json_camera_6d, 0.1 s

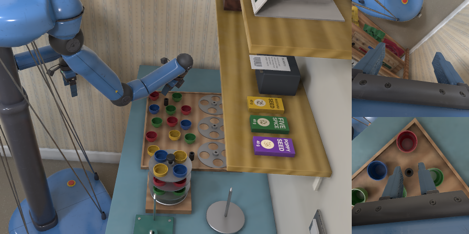R -44 -129 1908, -37 49 79, 51 -60 61, 32. L -521 -142 1980, -4 75 66, -52 -58 63, 94. Base. Camera 2085, 5 -76 -65
{"right": {"position": [-0.044, -0.129, 1.908], "rotation": [-0.776, -0.630, 0.029, 0.512, -0.603, 0.612], "gripper": 0.032}, "left": {"position": [-0.521, -0.142, 1.980], "rotation": [-0.855, 0.315, -0.412, -0.518, -0.576, 0.633], "gripper": 0.094}, "base": [0.000, 0.000, 0.000]}

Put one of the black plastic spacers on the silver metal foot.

{"right": {"position": [-0.045, -0.126, 1.910], "rotation": [-0.776, -0.630, 0.029, 0.512, -0.603, 0.612], "gripper": 0.032}, "left": {"position": [-0.521, -0.138, 1.983], "rotation": [-0.855, 0.315, -0.413, -0.518, -0.576, 0.633], "gripper": 0.094}, "base": [0.000, 0.000, 0.000]}
